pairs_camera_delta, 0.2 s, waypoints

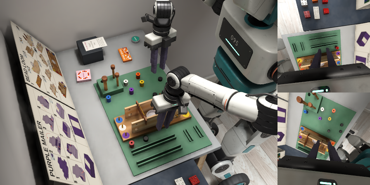R 81 -103 1241, -3 77 64, 78 -38 49, 37. L 91 126 1131, -14 67 73, -91 21 -36, 22. Base. Camera 1114, 0 -63 -78

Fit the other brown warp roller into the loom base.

R: position x=-32 y=-29 z=-28 rotation rx=+7.0 ry=-11.5 rz=+0.9 | L: position x=+0 y=-1 z=+0 rotation rx=+0.1 ry=+0.1 rz=-0.2 | base forward=+0 left=+0 turn_left=+0.0
